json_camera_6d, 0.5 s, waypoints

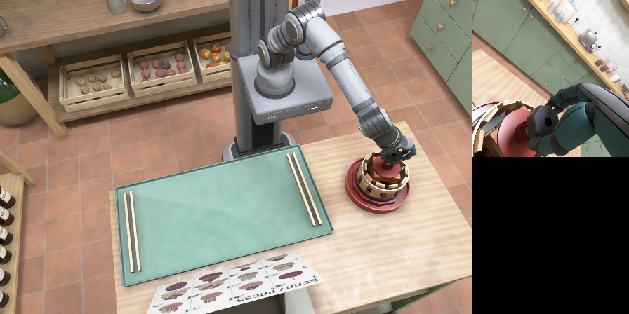R 454 -3 1065, 5 52 85, 100 -6 -3, 41, tips 13 11 104, 20 65 105, 5 65 105. Base. Camera 1128, -5 -52 -85
{"arm": {"position": [0.454, -0.003, 1.065], "rotation": [-0.041, -0.852, 0.521, 0.998, -0.063, -0.025], "gripper": 0.041, "thumb": [0.013, 0.011, 0.104], "index": [0.020, 0.065, 0.105], "middle": [0.005, 0.065, 0.105]}, "base": [0.000, 0.000, 0.000]}

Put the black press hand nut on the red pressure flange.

{"arm": {"position": [0.454, 0.003, 1.073], "rotation": [-0.041, -0.852, 0.522, 0.998, -0.063, -0.025], "gripper": 0.027, "thumb": [0.014, 0.026, 0.103], "index": [0.019, 0.059, 0.104], "middle": [0.005, 0.057, 0.103]}, "base": [0.000, 0.000, 0.000]}
